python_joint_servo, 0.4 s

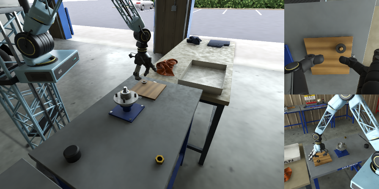R joints 7 36 20 115 -22 33 -28, 640 97 79, -1 -1 -100, 54 84 -1, 43, tips 0 -34 158, 30 125 157, 0 32 160, -30 125 157. Torso joints 561. Camera 666 -818 545, -3 83 -55, 100 2 -2
arm.servo_j([0.114, 0.626, 0.351, 2.007, -0.387, 0.581, -0.493])
arm.gripper.move(0.043)
arm.move_thumb(0.000, -0.034, 0.158)
arm.move_index(0.030, 0.125, 0.157)
arm.move_middle(0.000, 0.032, 0.160)
arm.move_ring(-0.030, 0.125, 0.157)
torso.move(0.561)

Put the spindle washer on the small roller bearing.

arm.servo_j([0.041, 0.669, 0.338, 1.964, -0.402, 0.573, -0.445])
arm.move_index(0.030, 0.124, 0.156)
arm.move_ring(-0.030, 0.124, 0.157)
